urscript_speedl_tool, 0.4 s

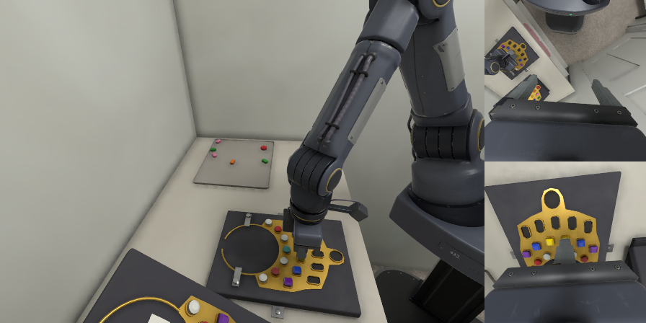R 108 468 323, 0 100 0, -17 0 -99, 0. L 361 52 107, 0 100 0, 64 0 -77, 110. Base. Camera 518, -3 57 82, 100 5 0

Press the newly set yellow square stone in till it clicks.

speedl(in_tool([0.000, 0.000, 0.000, 0.00, 0.00, 0.00]), a=5) # right
rq_move(190) # right
speedl(in_tool([0.000, 0.000, 0.000, 0.00, 0.00, 0.00]), a=5) # left
rq_move(0) # left
set_base([0.000, 0.000, 0.000])
